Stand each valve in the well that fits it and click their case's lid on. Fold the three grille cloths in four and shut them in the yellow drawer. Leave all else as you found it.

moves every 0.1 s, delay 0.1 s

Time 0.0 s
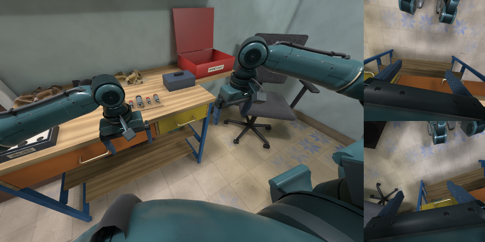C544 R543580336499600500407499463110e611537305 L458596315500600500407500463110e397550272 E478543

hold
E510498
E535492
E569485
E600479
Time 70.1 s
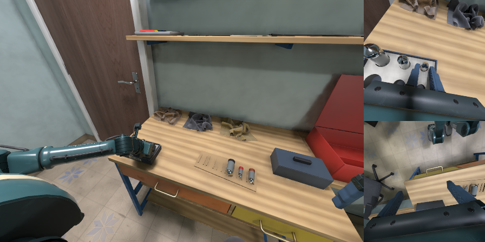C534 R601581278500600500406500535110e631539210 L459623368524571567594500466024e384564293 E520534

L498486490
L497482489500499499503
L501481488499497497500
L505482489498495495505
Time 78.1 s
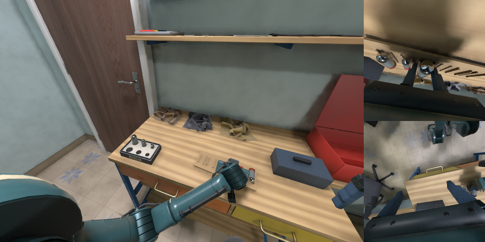C534 R601581278500600500406500535110e631539210 L554626339531571563410500544035e470611280 E520534

L493480500502504504500
L487481501503506506500
L481485503504509508500
L477488505505511511500
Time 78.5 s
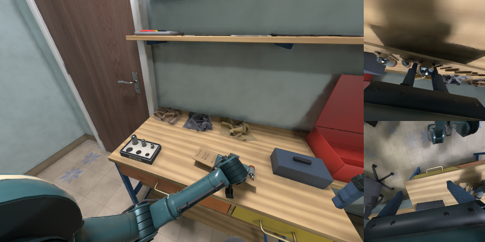C534 R601581278500600500406499535110e631539210 L549619339531571564414493550035e466611284 E520534

L474490506506512512500
L473491506506513512500
L473492506506513513500e472495518
L473491506506513513500
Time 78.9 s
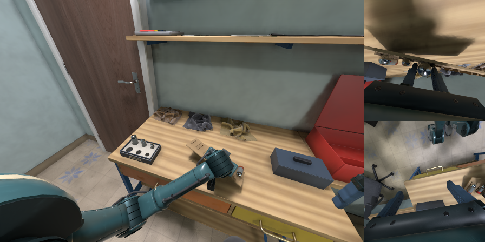C534 R601581278500600500406499535110e631539210 L538614342530571564428473564035e455609290 E520534

L473491506506513513500
L473492506506513513500
L473493507506513513500
L474494507505513513500
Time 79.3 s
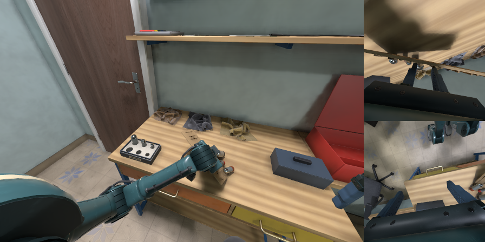C534 R601581278500600500406499535110e631539210 L526611345529571564449455573035e443606297 E520534

L474494506505513513500
L473493506506514513500
L473493506506514513500
L473494506506513513500
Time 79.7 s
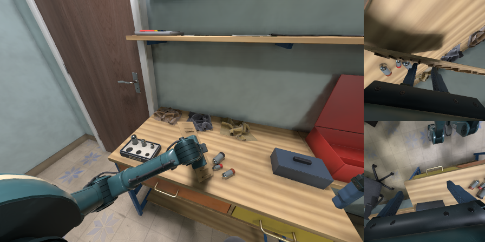C534 R601581278500600500406499535110e631539210 L515608347529571564475441576035e430600301 E520534

L473494506506513513500
L473494506506513513500
L473495507505513513500
L474495506505513513500
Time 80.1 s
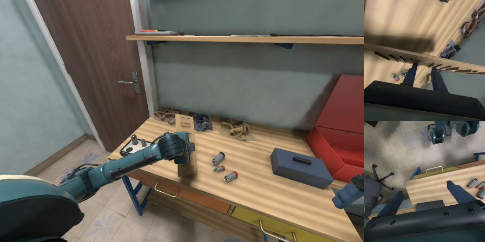C534 R601581278500600500406499535110e631539210 L503606350528571565502432573035e417593303 E520534

L473495506506513513500
L473496506506513513500
L473496506505513513500
L473497506505513513500
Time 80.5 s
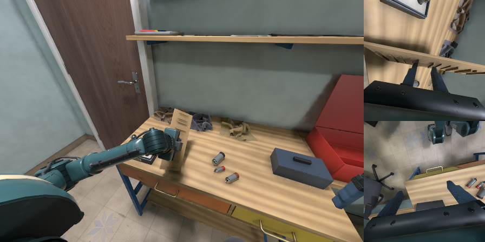C534 R601581278500600500406499535110e631539210 L491604352527571565530430564035e404583302 E520534

L473497506506513513500
L473497506506513513500
L473498506505513513500
L473498506505513513500
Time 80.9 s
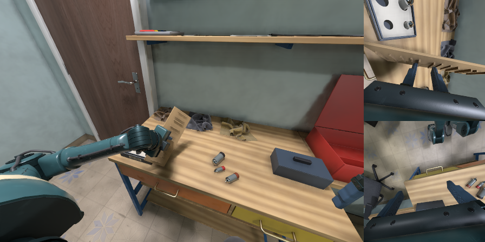C534 R601581278500600500406499535110e631539210 L480603355526571565555433550035e392573298 E520534

L474498506505513512500
L473499506505513513500
L473500506505513513497
L473500506505514513500
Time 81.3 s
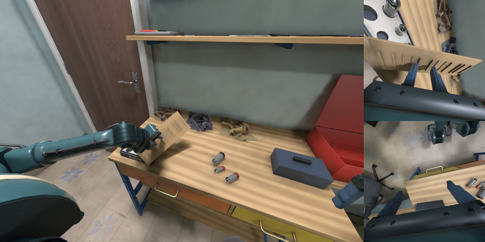C534 R601581278500600500406499535110e631539210 L468602358526571566576443532032e383562293 E520534

L473500506505514513497
L479500505504510510500
L490501502502504505497
hold
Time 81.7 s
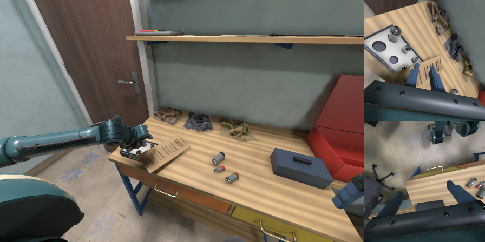C534 R601581278500600500406500535110e631539210 L458602360526571566588455514024e378554288 E520534

L501500500500500500497
hold
L500500500500500500497
hold
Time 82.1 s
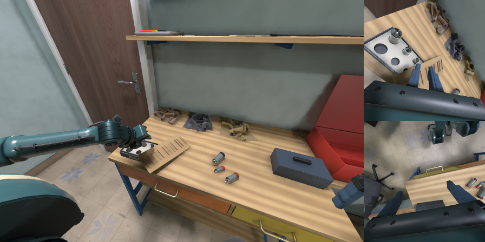C534 R601581278500600500406500535110e631539210 L458602360526571566588455514018e379554288 E520534

L500500500500500500497
hold
L500500500500500500497
hold
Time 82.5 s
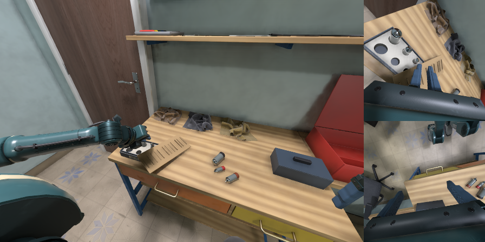C534 R601581278500600500406500535110e631539210 L458602360525571566588455514012e379554288 E520534

L500500500500500500497
hold
L500500500500500500497
hold
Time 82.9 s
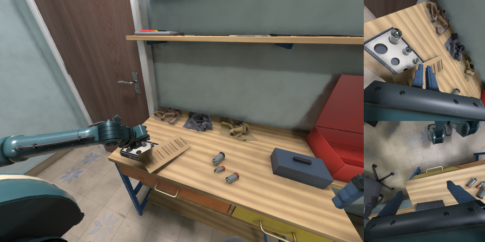C534 R601581278500600500406500535110e631539210 L458602360525571566588455514004e378554288 E520534

hold
L501500500
L502501500499499501509
L505502501496497502500
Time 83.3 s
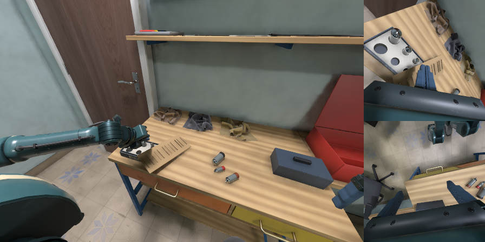C534 R601581278500600500406500535110e631539210 L458603360525571566588456515004e379555289 E520534

L508503502494495502515
L513504503491493503500
L517505504488491505515
L520506504487490506500
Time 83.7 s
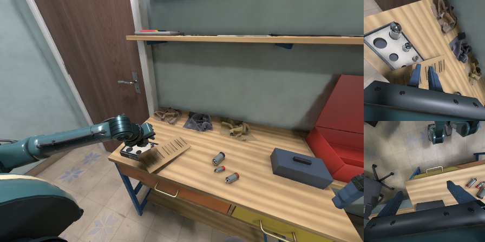C534 R601581278500600500406500535110e631539210 L464604361515580558588463529028e388565298 E520534

L521506503486490507516
L521506502486489507500
L522506502486489506515
L522507503485489506500
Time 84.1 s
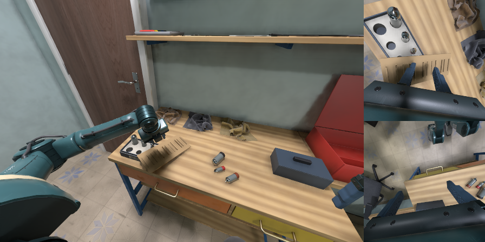C534 R601581278500600500406500535110e631539210 L473607362498591541585480549053e407573311 E520534

L521507503485489507515
L519509504486489507500
L518511505487490506510e537493517
L514512505488491505500e530488514
